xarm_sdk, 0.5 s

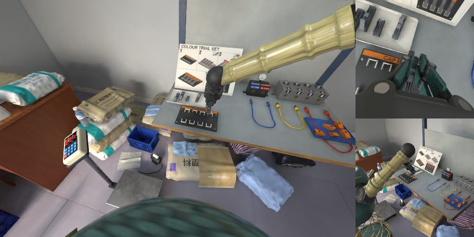R 756 -23 95, 51 -1 -86, -3 -100 -1, 14. Head 13 45. Camera 130 18 545, 69 16 -70, 23 -97 0
arm.set_servo_cartesian([756.2, -22.6, 94.8, -179.4, -30.9, -1.8])
arm.set_gripper_position(107)
head.move(13.3, 44.6)

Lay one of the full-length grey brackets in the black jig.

arm.set_servo_cartesian([712.7, -35.7, 90.4, -179.6, -30.4, -1.2])
arm.set_gripper_position(0)
